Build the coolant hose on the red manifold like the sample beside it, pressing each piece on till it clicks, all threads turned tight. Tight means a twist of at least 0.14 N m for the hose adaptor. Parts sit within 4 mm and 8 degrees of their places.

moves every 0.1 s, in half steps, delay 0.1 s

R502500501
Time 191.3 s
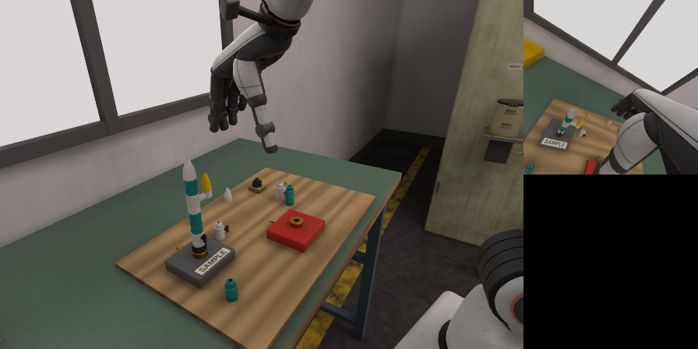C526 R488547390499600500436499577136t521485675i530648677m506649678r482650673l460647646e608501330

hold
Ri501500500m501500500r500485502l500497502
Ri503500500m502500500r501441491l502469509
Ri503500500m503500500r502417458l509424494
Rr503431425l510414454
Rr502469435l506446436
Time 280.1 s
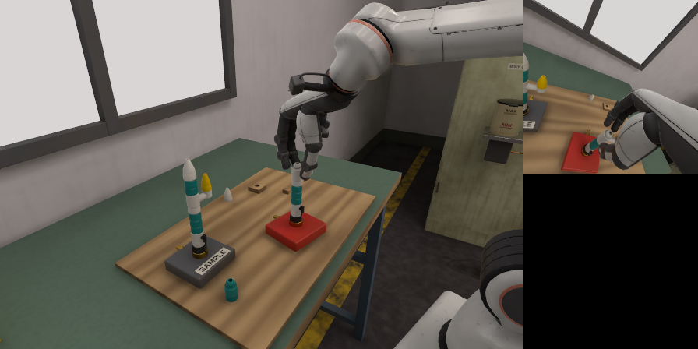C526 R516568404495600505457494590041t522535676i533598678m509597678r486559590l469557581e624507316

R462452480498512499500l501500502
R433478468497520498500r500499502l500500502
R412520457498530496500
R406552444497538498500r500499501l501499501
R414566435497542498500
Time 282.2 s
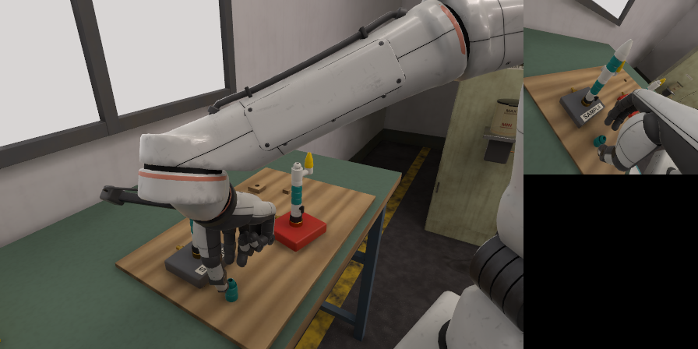C526 R482598356500600500526500597043t521534676i533599678m509599678r486557594l470556584e575502333

R504532495
R502534497t500502500i500498500m500498500
R500528500t500508500i500493500m500492500
R502516501t500512500i500489500m500489500
R503508502t500511500i500489500m500488500
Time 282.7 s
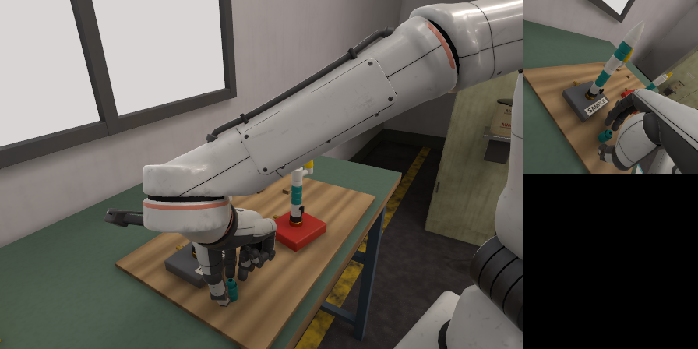C526 R482606355500600500526500597034t522539677i533594678m509594678r486557594l470556584e572502333

Rt500510500i500489500m500489500
Rt500502499i500499499m500498499
Rt501515495i499494498m500494497r500500497l500500498
Rt503529488i498488495m499488493r500500496l501500496
Rt504536485i497483494m499484492r500500496
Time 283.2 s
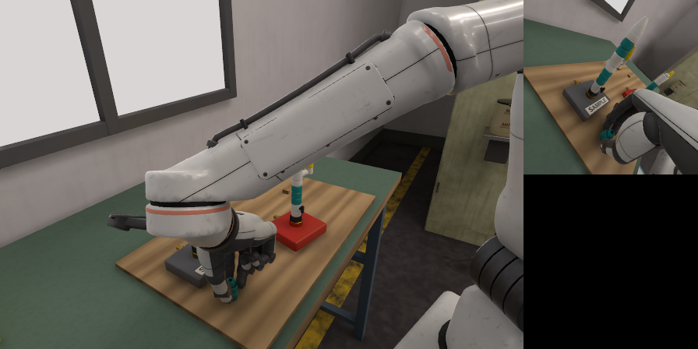C526 R482607355500600500526500597015t522549676i533586677m509585677r486557592l470556583e573502333

Rt503533486m499483492r500500496l501501496
Rt503532487i497481493r500500496l501501496
Rr500500496
Rr500501496l500501497
Rr499501496l500501497
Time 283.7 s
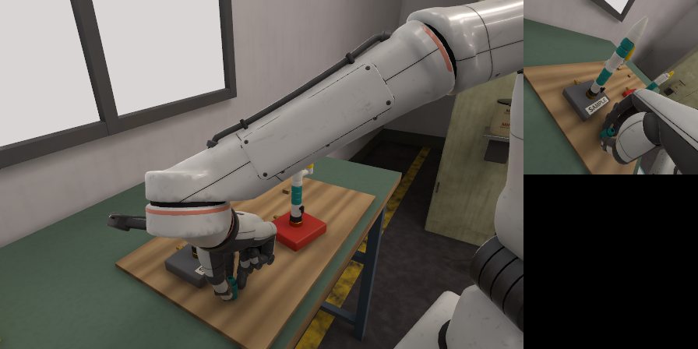C526 R482607355500600500526500597011t522551675i535585677m508582676r486557586l470557577e573502333

hold
R502494501r499501497l500501497
R506478505
R512460514500498500500
R524444531500492500500i495481493m500486494r500502498l500501499
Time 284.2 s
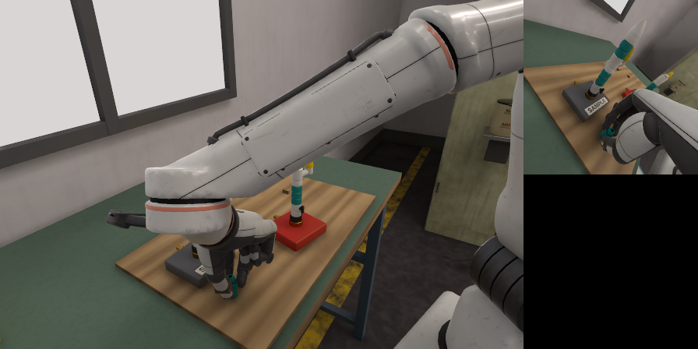C526 R483604356500600500526500597011t522551675i535585677m508582676r486558581l469559573e576502333

R536432548500486500500
R548420565499476502500
R554416573500466500500r500502499
R558414578501460498500
R556418577501458498500
